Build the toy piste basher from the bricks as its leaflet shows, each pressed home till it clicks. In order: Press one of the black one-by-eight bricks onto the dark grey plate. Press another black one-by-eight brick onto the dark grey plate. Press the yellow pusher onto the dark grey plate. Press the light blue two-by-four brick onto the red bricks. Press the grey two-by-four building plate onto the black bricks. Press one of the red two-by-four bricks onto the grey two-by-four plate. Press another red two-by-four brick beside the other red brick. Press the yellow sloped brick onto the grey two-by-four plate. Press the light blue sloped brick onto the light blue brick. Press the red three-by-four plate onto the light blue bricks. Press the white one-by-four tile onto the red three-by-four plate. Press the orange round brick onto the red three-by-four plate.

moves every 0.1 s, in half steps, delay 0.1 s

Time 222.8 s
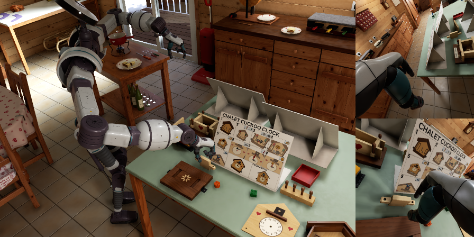C535 R512791579499600500591501542025t521526653i522590655m509554593e392695525 L479731780500600500401500516046t521488653i521396654m508446593e365678860

R532512435500466500500
R531514433500466500500
R530516437502466500500
R525518446502468500500
R520522455500474500500
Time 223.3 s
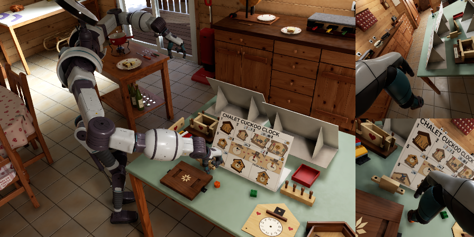C535 R521794562500600501574500568025t521527653i522590655m509554593e399701529 L479732780500600500401500516046t521488653i521396654m508446593e365678860

R517524463498480500500
R511528476498486500500e531518520
R505528489
R501520496
R498512500
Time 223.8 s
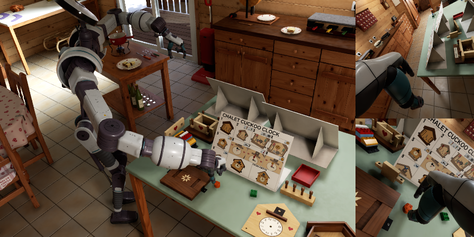C535 R525801553500600501561499579025t521527653i522590655m509554593e407708534 L479731780500600500401500516046t521488653i521396654m508446593e365678860

hold
hold
hold
R503514504
R505528505498498502500
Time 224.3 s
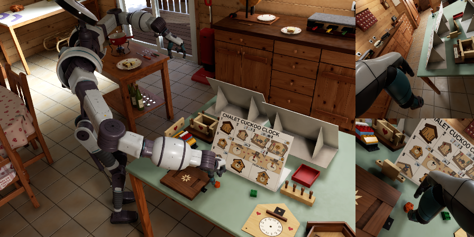C535 R525802553500600500562499579025t521527653i522590655m509554593e407709535 L479732780500600500401500516046t521488653i521396654m508446593e365678860

R503538506
R502538502
R500532502
R500522500
R500510500
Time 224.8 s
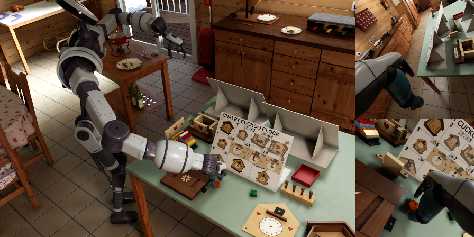C535 R525811554499600500561501579025t521527653i522590655m509554593e410714538 L479732780500600500401500516046t521488653i521396654m508446593e365678860

hold
R500502500
Rt500502500i500498500
Rt500505500i500495500
Rt500505500
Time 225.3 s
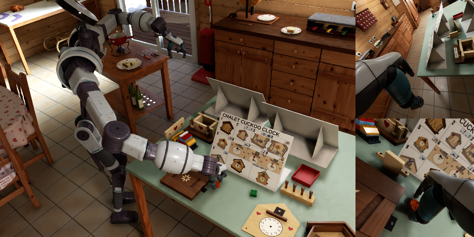C535 R525812554499600500561501579025t521527653i522589655m509554593e410714538 L479732780500600500401500516046t521488653i521396654m508446593e365678860

Rt500505500i501495500
Rt500504500i501495500
Rt500504500i501495500
Rt500501500i500498500
Rt501508498i501492498m500500498
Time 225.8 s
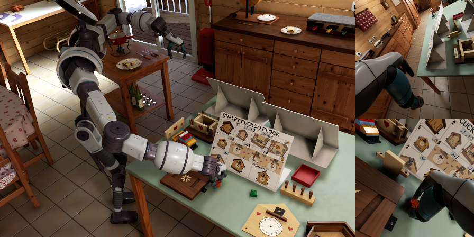C535 R525812554499600500561501579015t522533653i523583655m509554593e410714538 L479732780500600500401500516046t521488653i521396654m508446593e365678860

Rt501518495i502482495m500499496
Rt502525492i504475492
Rm500500496
Rt502525493i504475492m500500496
Rm500500496
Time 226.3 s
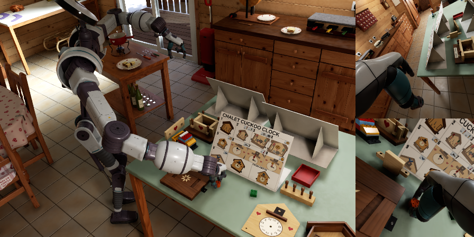C535 R525812554499600500561501579011t521536653i524581655m509554588e410714538 L479732780500600500401500516046t521488653i521396654m508446593e365678860

Rt503524493m500500496
hold
R500498500m500500496
R498484502
R493468507m500500496
